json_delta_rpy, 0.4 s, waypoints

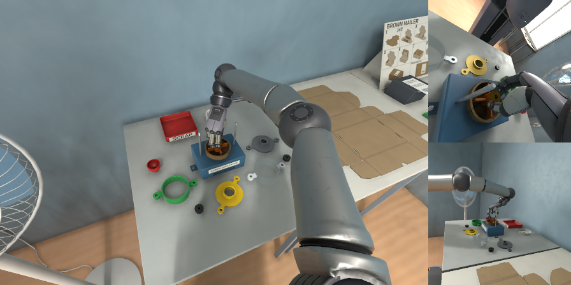R 526 -211 102, -1 0 -100, -72 69 0, 19, tips 13 24 104, 20 55 105, 5 55 105, -8 36 47. Base. Head -22 48. Camera 125 -32 581, 62 -26 -74, -38 -92 0

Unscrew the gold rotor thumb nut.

{"arm": {"position": {"x": -0.1, "y": -0.4, "z": 0.0}, "rotation": {"roll": -0.1, "pitch": -0.4, "yaw": -15.8}, "thumb": {"thumb_x": 0.0, "thumb_y": -1.3, "thumb_z": 0.0}, "index": {"index_x": 0.0, "index_y": 1.0, "index_z": 0.0}, "middle": {"middle_x": 0.0, "middle_y": 1.0, "middle_z": 0.0}, "ring": {"ring_x": 0.0, "ring_y": 0.0, "ring_z": -0.1}}, "head": {"pan": 0.1, "tilt": 0.0}}
